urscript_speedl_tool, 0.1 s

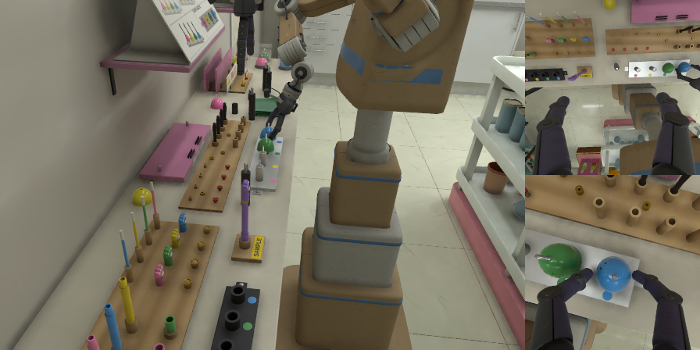R 41 632 1317, -43 90 -6, -12 1 99, 59, tips 0 -38 146, 0 38 147. L -29 268 934, 0 100 0, 11 0 99, 126, tips 0 75 146, 0 -74 147. Base. Camera 677, 2 52 85, 100 -3 0

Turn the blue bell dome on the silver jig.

speedl(in_tool([0.005, -0.001, -0.006, -0.55, -0.40, 1.32]), a=5) # right
rq_move(128) # right
set_thumb([0.000, 0.000, 0.000]) # right
set_index([0.000, 0.000, 0.000]) # right
speedl(in_tool([0.001, -0.004, 0.001, 0.00, 0.00, 0.00]), a=5) # left
rq_move(0) # left
set_thumb([0.000, 0.000, 0.000]) # left
set_index([0.000, 0.000, 0.000]) # left
set_base([0.000, 0.000, 0.00])
